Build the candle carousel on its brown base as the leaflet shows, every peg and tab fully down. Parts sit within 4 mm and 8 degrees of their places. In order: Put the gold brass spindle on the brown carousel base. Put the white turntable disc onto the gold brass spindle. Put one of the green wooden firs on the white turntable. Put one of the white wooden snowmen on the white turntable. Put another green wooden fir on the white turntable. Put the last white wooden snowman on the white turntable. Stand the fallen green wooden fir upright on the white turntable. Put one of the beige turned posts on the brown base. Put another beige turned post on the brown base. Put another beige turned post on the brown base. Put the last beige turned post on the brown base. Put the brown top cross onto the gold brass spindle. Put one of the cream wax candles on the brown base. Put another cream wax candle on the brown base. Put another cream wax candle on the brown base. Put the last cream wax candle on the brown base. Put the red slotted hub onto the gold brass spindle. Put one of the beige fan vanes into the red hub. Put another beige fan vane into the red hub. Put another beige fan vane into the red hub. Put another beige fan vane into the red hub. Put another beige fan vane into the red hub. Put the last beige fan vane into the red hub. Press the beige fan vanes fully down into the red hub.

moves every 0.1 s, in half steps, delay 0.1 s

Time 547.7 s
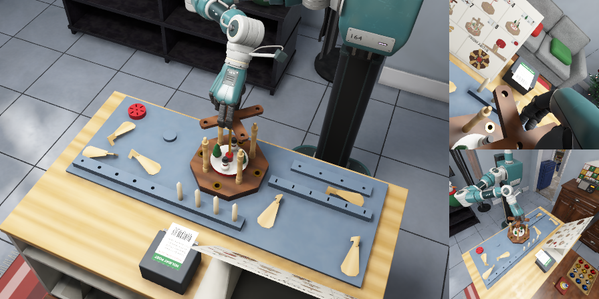C551 R509725464498600501461500408047t515514625i523576625m507575626r490543556l478542551e488694561

R494522505492500485500
R490520506489500475500
R492520507490500480500
R498520504494500490500
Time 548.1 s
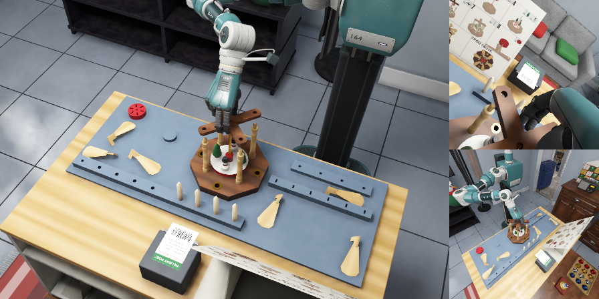C551 R508730464509600496461500408047t514513625i523576625m507575626r490543556l478542551e489694567

R503514500
hold
hold
hold
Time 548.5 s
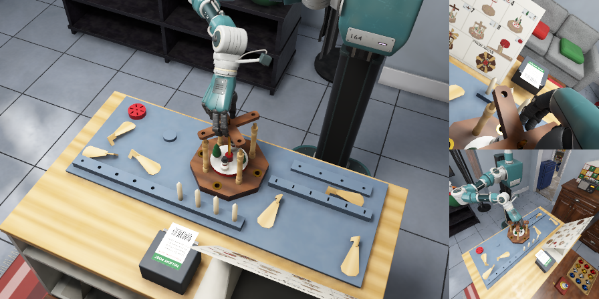C551 R508733464514599494461499408047t514513625i523576625m507575626r490543556l478542551e489694569

R504500502502500506500
R509502498506500513500
R513504497509500519500t502521497
R514506495509500519500
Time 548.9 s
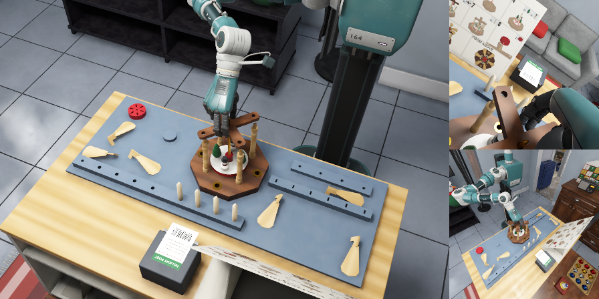C551 R508734464508600496461500408047t514513625i523576625m507575626r490543556l478542551e489694568

R510506496506500516500
R507508499504500510500
R506510500502500506500
R504510502
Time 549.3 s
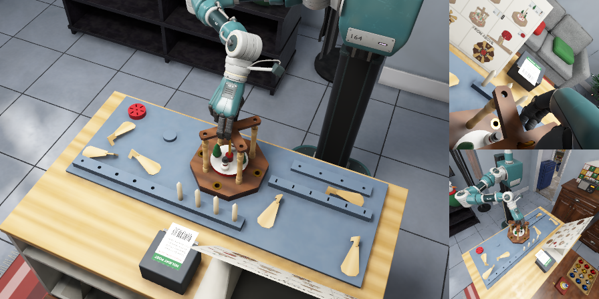C551 R509736464498600500461500408047t515513625i523576625m507575626r490543556l478542551e489697562

R503510500
R503510500
R503510500
R503510500
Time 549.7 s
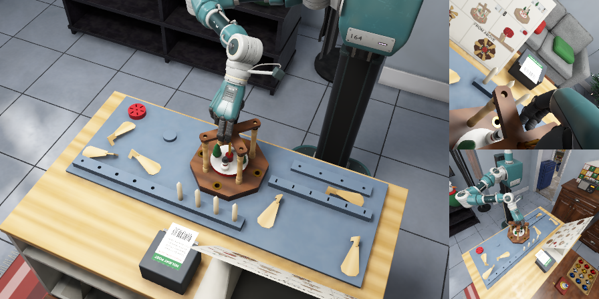C551 R509738464497600501461500408047t515513625i523576625m507575626r490543556l478542551e489697562

R503510503
R503510503
R503508500
R503508500
